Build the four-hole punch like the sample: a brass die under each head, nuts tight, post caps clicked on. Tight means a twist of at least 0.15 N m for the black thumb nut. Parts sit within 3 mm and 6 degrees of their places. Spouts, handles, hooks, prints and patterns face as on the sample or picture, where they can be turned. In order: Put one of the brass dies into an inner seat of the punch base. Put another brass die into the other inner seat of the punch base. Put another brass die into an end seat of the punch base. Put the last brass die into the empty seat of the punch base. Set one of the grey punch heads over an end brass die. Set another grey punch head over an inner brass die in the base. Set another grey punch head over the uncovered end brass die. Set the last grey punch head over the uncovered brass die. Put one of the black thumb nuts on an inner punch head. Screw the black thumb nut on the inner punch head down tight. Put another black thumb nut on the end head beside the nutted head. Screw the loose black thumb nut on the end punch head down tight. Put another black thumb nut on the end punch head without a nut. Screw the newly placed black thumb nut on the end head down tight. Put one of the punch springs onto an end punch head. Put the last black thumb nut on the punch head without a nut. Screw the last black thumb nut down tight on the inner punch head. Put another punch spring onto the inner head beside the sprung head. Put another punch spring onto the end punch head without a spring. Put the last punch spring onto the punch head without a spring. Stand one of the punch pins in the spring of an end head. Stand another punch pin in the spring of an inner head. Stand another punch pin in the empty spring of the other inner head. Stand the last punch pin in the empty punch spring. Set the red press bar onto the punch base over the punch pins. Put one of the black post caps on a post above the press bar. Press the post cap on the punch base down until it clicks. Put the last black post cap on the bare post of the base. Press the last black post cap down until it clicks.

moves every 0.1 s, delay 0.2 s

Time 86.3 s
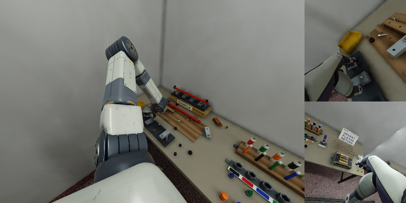C536 R615543141500600500592500539096t515488623i521606624m504606625r487607622l472604602e555559097 L501635390501600500566500425041t515481624i524426626m506426626r490460566l478461559e472520357 E567536

L537498542500496500500e524520510
L537501543501496500500e530523510
L533504538501497500500e534519507
L529507532501498499500
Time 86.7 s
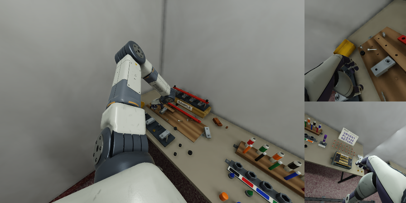C536 R615543141500600500592500539096t515488623i521606624m504606625r487607622l472604602e555558096 L516633407500600500570500428041t515481624i524425626m506426626r490460566l479461560e482527360 E567536

L520510521500499499500
L510510511
L503507504
hold
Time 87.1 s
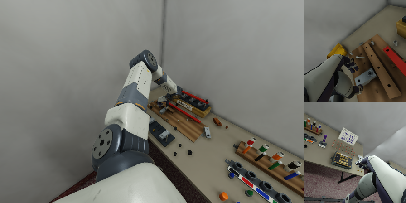C536 R615543141500600500592500539096t515488623i521606624m504606625r487607622l472604602e554559097 L525637416500600500571500430041t515481624i524425626m506426626r490460566l479461560e492533362 E567536

hold
hold
hold
L499506500500499500500
L497513500
